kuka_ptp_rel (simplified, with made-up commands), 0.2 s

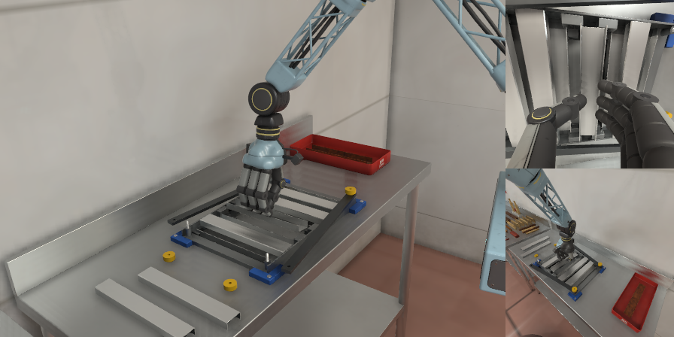R joints 20 38 20 107 -6 37 -77, 702 -4 68, 0 16 -99, 20 97 15, 16, tips 0 -18 175, 30 22 178, 0 22 178, -30 22 178. Torso joints 469. Camera 169 1003 665, 45 -80 -40, -88 -47 -5

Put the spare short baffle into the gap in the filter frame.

PTP_REL {A1 -0.14, A2 0.32, A3 -0.19, A4 0.38, A5 -0.25, A6 -1.19, A7 0.08}
GRIP(1.7)
